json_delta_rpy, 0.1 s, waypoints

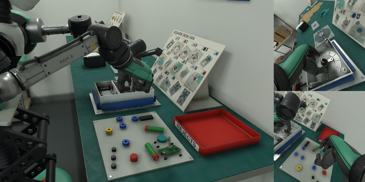R 462 -301 165, -4 30 -95, 99 11 -1, 11, tips 17 29 106, 18 65 107, 7 43 74, -10 40 66, -22 39 60. L 540 -26 62, 3 2 -100, 1 -100 -2, 28, tips 15 -17 124, 15 -76 125, 7 -44 74, -10 -40 66, -21 -39 60. Base. Camera 288 -856 433, 29 86 -42, 95 -31 2

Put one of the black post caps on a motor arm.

{"right": {"position": {"x": -6.3, "y": -3.2, "z": -10.0}, "grip": 0.13, "thumb": {"thumb_x": -0.1, "thumb_y": -0.2, "thumb_z": 0.0}, "index": {"index_x": 0.0, "index_y": 2.0, "index_z": 0.0}, "middle": {"middle_x": -0.1, "middle_y": 0.1, "middle_z": -0.2}, "ring": {"ring_x": 0.0, "ring_y": 0.0, "ring_z": 0.1}, "little": {"little_x": 0.2, "little_y": 0.1, "little_z": -0.5}}, "left": {"position": {"x": -3.2, "y": 6.3, "z": 5.0}, "rotation": {"roll": -0.5, "pitch": 0.5, "yaw": 0.3}, "grip": 0.30, "thumb": {"thumb_x": 0.0, "thumb_y": -0.1, "thumb_z": 0.0}, "index": {"index_x": 0.0, "index_y": -0.8, "index_z": -0.1}, "middle": {"middle_x": 0.0, "middle_y": 0.0, "middle_z": -0.7}, "ring": {"ring_x": 0.0, "ring_y": 0.0, "ring_z": -0.5}, "little": {"little_x": -0.1, "little_y": -0.1, "little_z": -0.1}}, "base": {"forward": 0.1, "left": 0.1, "turn_left": 0.0}}
